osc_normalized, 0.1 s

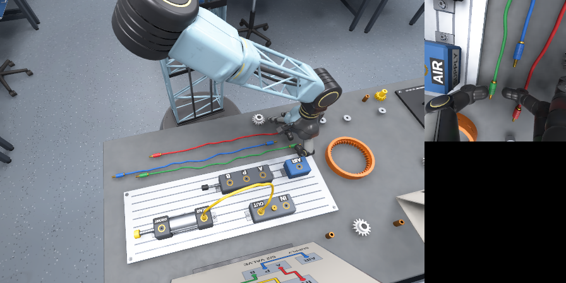R 603 156 12, 4 0 -100, -100 1 -4, 24, tips 0 -25 157, 30 125 157, 0 23 160, -30 125 157. Base. Camera 906 -273 781, -48 18 -86, 37 93 -2

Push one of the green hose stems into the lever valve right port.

[-0.013, -0.005, -0.007, 0.000, 0.000, 0.000, 0.68, 0.000, 0.000, 0.000, 0.000, 0.000, 0.000, 0.000, 0.000, 0.000, 0.000, 0.000, 0.000, 0.000, 0.000, 0.000]
